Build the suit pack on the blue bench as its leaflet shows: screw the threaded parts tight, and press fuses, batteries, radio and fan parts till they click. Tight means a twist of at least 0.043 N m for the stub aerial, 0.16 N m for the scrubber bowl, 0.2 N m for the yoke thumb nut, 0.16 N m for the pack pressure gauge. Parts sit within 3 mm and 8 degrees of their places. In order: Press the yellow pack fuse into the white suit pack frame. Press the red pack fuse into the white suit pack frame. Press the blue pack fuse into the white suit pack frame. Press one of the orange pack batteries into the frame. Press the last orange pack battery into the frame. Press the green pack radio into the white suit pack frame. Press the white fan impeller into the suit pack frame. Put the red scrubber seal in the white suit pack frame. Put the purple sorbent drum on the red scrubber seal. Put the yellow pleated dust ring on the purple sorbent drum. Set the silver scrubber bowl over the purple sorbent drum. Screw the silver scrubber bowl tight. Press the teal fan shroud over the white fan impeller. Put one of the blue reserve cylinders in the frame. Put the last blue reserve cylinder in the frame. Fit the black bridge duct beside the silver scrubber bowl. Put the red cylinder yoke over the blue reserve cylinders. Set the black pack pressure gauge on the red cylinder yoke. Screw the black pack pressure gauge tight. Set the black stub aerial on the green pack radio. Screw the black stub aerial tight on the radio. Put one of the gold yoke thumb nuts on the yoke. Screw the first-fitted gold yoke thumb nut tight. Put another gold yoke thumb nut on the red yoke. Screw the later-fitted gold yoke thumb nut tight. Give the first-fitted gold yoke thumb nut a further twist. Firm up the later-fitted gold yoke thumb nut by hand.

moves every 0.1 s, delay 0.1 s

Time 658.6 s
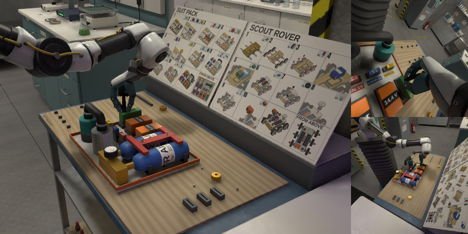C524 R459617527500600500408500539012t515532624i524559625m506560625r490540566l479539560e420561473

R498498499500502500500t500503500i500498500m500496500
R499498499500513500500t500499500i500500499m500496500
R499498499500527500500m500496500
R498498499500537500500t500501500i499498500m500501500
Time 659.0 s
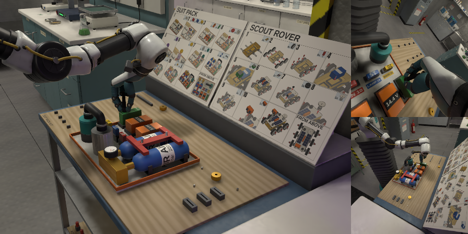C524 R459617527500600499414500551009t515532624i524557625m506556625r490540566l479539560e420563470

R498498499501544500500t500507498i499496499m500498498r500500499l500500499
R498499499501548499500t501513496i498493498m500495497r500500497l500500497
R498499499500550500500t502516495i498492497m499492496l501500497
R498498500500550500500r500500497
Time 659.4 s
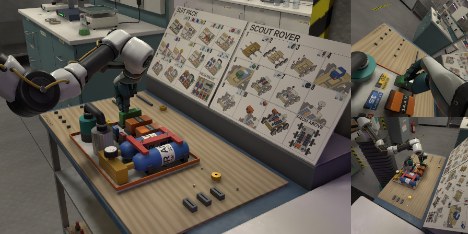C524 R459617526500600499463501593007t513534624i524556625m507556625r490540564l479539558e417576450

R498498500501551499500t504514496r500500497l501501497
R498498500501551499500m500493497
R498498500500550500500r500500497l500500498
R498499501500550500500r500500497l500500498
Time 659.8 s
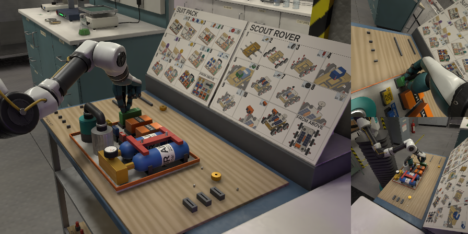C524 R459617526499600500535500594005t513535624i523555625m506556625r490540561l479540555e407585441

R498499501500551499500
R498498500499551499500r500501497l500501498
R498498500499551500500
R499499500499551500500
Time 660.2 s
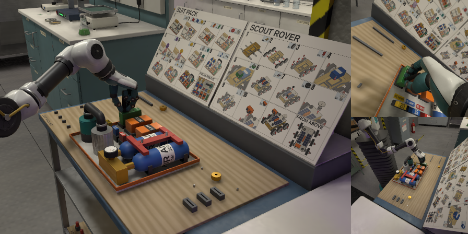C524 R459617526499600501589500545006t514535624i524556625m506556625r490541558l479540552e391591451

R498499500499551499500t504513496r499501499l500501499
R498498500498551499500
R498498501499551500500
R498498501499551500500i498492497r500502499l500501499
